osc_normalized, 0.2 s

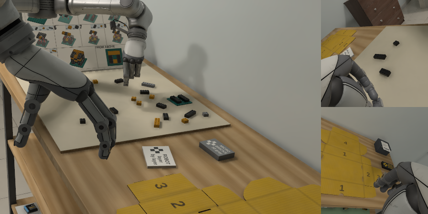R 492 -399 280, 0 0 -100, 100 0 0, 104, tips 9 -10 133, 25 112 135, 7 113 135, -11 113 131. L 525 429 73, -6 -3 -100, -5 100 -3, 1, tips 18 -38 122, 19 -63 124, 7 -48 68, -11 -45 61. Base. Camera 619 -997 598, 2 92 -39, 100 2 8

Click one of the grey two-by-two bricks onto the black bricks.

[0.000, 0.000, 0.000, 0.000, 0.000, 0.000, -1.00, 0.000, 0.000, 0.000, 0.000, 0.000, 0.000, 0.000, 0.000, 0.000, 0.000, 0.000, 0.000, 0.351, 0.039, -0.002, -0.003, 0.010, 0.364, 1.00, 0.000, 0.000, 0.000, 0.000, 0.000, 0.000, 0.000, 0.000, 0.000, 0.000, 0.000, 0.000, 0.000, 0.000, 0.000]
